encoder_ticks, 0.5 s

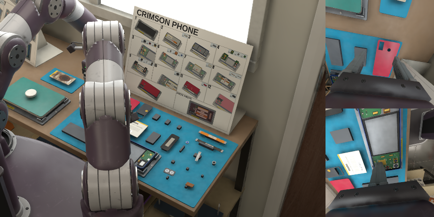R joints -37 40 23 90 1 27 -53, 392 62 34, 0 1 -100, -100 1 0, 0. L joints 3 43 18 79 0 39 -95, 525 217 68, 0 0 -100, 100 -2 0, 78. Torso joints 718. Base. Camera -397 -586 1066, 63 38 -67, 52 -85 1
1627,2501,2308,3071,2054,2355,1448,0,2087,2543,2253,2947,2050,2496,970,78,718,0,0,2048

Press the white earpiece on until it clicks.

1648,2477,2304,3089,2046,2391,1497,29,2087,2541,2253,2948,2050,2496,970,78,718,0,0,2048
